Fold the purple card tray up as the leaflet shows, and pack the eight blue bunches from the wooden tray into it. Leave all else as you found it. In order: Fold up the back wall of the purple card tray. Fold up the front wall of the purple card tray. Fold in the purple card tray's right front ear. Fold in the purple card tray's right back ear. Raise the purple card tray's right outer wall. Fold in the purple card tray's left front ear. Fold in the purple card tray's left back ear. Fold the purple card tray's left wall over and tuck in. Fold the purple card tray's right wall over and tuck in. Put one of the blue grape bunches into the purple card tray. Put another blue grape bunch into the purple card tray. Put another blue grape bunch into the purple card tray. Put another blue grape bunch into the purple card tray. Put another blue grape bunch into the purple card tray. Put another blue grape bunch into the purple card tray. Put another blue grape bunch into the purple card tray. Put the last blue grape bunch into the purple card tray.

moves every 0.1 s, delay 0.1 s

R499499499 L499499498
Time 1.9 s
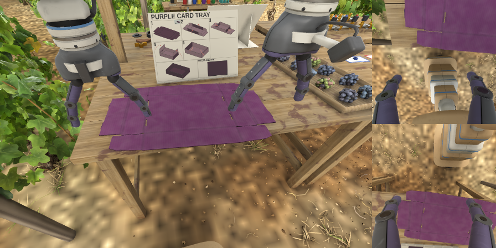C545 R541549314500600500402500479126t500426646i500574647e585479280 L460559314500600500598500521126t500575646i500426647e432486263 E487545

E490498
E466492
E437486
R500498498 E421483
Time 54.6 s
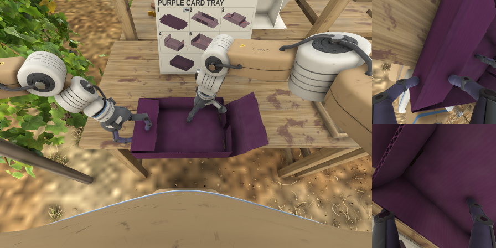C560 R516638346498597523428515432126t500425646i500574646e560549305 L459629314541591500582463544052t500535634i500466634e384547291 E500560

R498509502504493496500t500501501 L504510520506509515500t500499500i500501500
R497509502504491496500 L503513512506516516500t500501504i500508499
R495509502504490496500 L501515506504517517500t500500503i500508498
R496508502504490496500i500494503 L500515504501508517500i500505499
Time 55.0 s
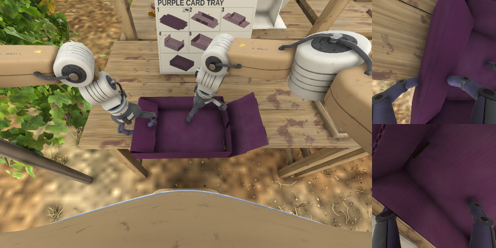C560 R515638347494597523437514424126t500426647i500575646e559548304 L460634321521598503594480527049t500533633i500468633e398544300 E500560

R497508501505492496500t500499500 L499515506497484513500t500497500i500502500
R498508499505495496500i500493503 L497515507497463509500i500503498
R499509498504497497500 L495512504498456505500t500497498
Ri500492503 L493509501498457503500t500497497
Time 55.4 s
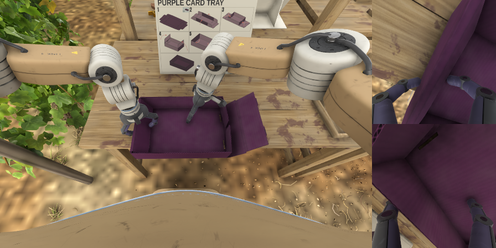C560 R513638349492597523445515418126t500425647i500575646e558548304 L458640323503600502584496554046t500531633i500469631e411546304 E500560

R501508497505500496500 L493505499498462502500t500495495i500505499
R501508497i500492503 L493501498498468502500i500507499
L494500498499470501500i500510498e501497501
L497500499500473500500t500493497e500495501
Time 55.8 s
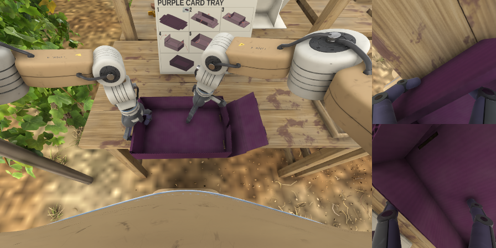C560 R513638349492597523445515418126t500425647i500575646e558548304 L456642323500600500548500587046t500532630i500469631e412550304 E500560

Ri500491504 L500503499500483500500t500492498i500512496
L502506499t500492498i500512496
L502508499t500493499i500511497
Ri500491503 L502510499t500495500i500509498
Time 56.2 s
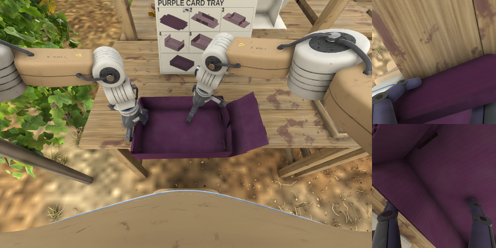C560 R513638349492597523446515417126t500425647i500575647e559548304 L455642324499600500535500594044t500530629i500470630e412549305 E500560

Lt500497501i500507500
Lt500498501i500505500
L502505499
Li500505500
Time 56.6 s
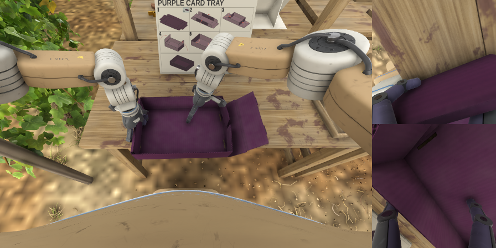C560 R513638349492597522446514417126t500425647i500574646e559548304 L455644324500600500534500594044t500530629i500469629e413549305 E500560

Li500506500
L502503499500498499500
L502499499500509499500t500499501i500504501
Ri500490504 L502491499500519500500t500502501i500501501
L501473499500517500500t500503501i500498501
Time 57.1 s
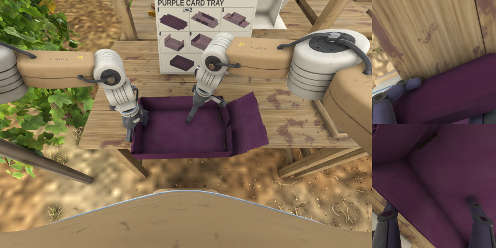C560 R513638349492597522446514417126t500425647i500575646e559548304 L455644324500600500540500592042t500529629i500470629e413549304 E500560

L501458499500507500500i500497501e496466503
L500455498500499500500t500502500e498460503
Re494505498 L500460498500493500500e500462501
Ri500489504 L500475499499483500500e502473500
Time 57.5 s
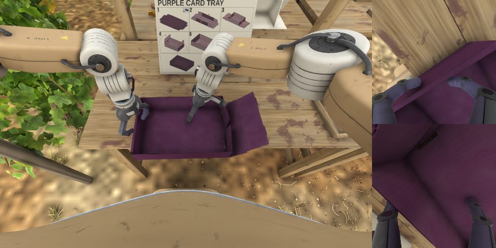C560 R513638348492597522446514417126t500425647i500575646e558548304 L455627323500600501552499585047t500532630i500469631e411533305 E500560

L500488500499473500500e502488500
L501495499499468500500e503496500
L501499499500470500500e502495501
Ri500488504 L500506499500480500500
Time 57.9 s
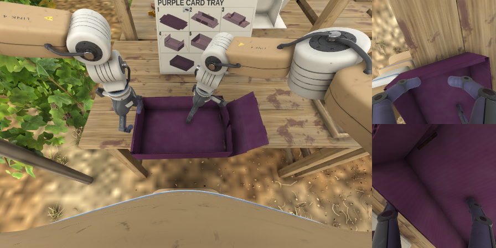C560 R513638348492597522446514417126t500425647i500575646e559547304 L455622323500600500520500598048t500533630i500468631e411529305 E500560

L500513499500489500500
L500514499
L500510499
L500508499t500500501
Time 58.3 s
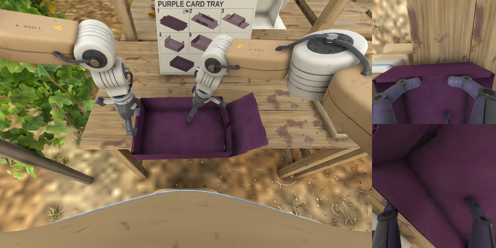C560 R513639349492597522446514417126t500425647i500574647e558548304 L455627323500600500500500600048t500533629i500468630e412532306 E500560

L499507499500500501500
L499506499
Li500500503
R502505499t500507499i500487501 Lt500500503i500500504
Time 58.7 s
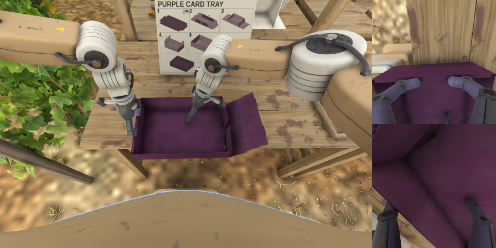C560 R512639349491597523446514417126t500425647i500574647e558548305 L456628324500600500500500600048t500533628i500468628e412532306 E500560

R502492499t500512499i500486500
R503474499 L499503499
R506455497504498499500t500509500i500489500 L500492497t500501503i500500504
R516449492502493502500t500507500i500489500 L506484498500499500500t500501503i500500504
